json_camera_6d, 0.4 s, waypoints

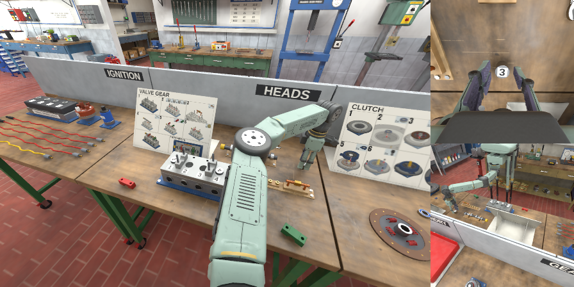R 392 79 734, -1 79 61, 31 -58 75, 46. Base. Head 18 38. Camera 553, 0 -79 -62
{"arm": {"position": [0.392, 0.079, 0.734], "rotation": [-0.950, -0.197, 0.244, 0.314, -0.580, 0.752], "gripper": 0.046}, "base": [0.000, 0.000, 0.000], "head": [0.315, 0.663]}

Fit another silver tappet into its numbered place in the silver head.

{"arm": {"position": [0.392, 0.079, 0.734], "rotation": [-0.950, -0.197, 0.244, 0.313, -0.581, 0.751], "gripper": 0.006}, "base": [0.000, 0.000, 0.000], "head": [0.315, 0.663]}
